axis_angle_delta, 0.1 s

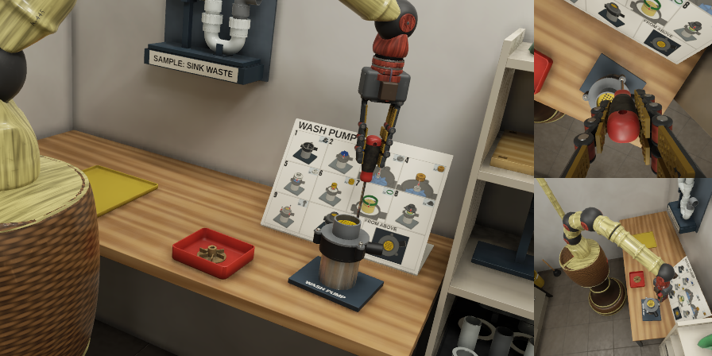R 542 -532 298, 0 0 -100, 44 -90 -1, 30. Base. Camera -635 -738 666, 88 32 -36, 38 -92 11

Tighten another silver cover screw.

position: 0.1 0.1 0.1; rotation: 0.00 0.00 1.00 29.0; gripper: 2.1
base: 0.0 0.0 0.0
